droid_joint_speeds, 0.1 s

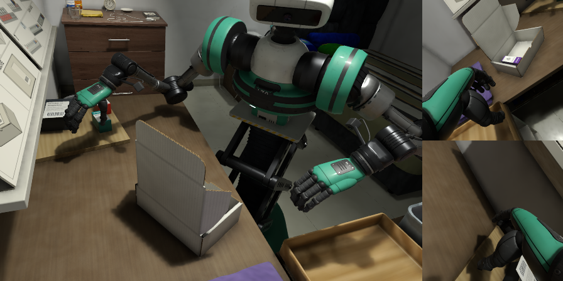R joints 9 36 21 124 30 -81 5, 498 -410 887, 18 -16 -97, 98 -6 19, 88, tips 15 -5 124, 21 98 126, 4 98 125, -12 98 122, -27 99 105. L joints -19 63 38 135 92 -66 -14, 395 261 920, 6 -17 -98, -74 65 -16, 57, tips 15 -11 124, 22 -84 126, 4 -83 126, -12 -83 121, -28 -85 109. Torso joints 192. Base. Camera 976 294 1402, -73 -40 -56, -54 83 11

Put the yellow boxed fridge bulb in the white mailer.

[0.42, -0.09, -0.31, -0.51, -1.12, 0.05, 0.79, 0.09, 0.000, 0.000, 0.000, 0.000, 0.000, 0.000, 0.000, 0.000, 0.000, 0.000, 0.000, 0.000, -0.010, -0.001, 0.001, 0.00, 0.01, -0.01, -0.01, 0.00, 0.00, 0.00, 0.41, 0.000, 0.000, 0.000, 0.000, 0.000, 0.000, 0.000, 0.000, 0.000, 0.000, 0.000, 0.000, 0.000, 0.000, 0.000, 0.000, 0.000, 0.000, 0.00]
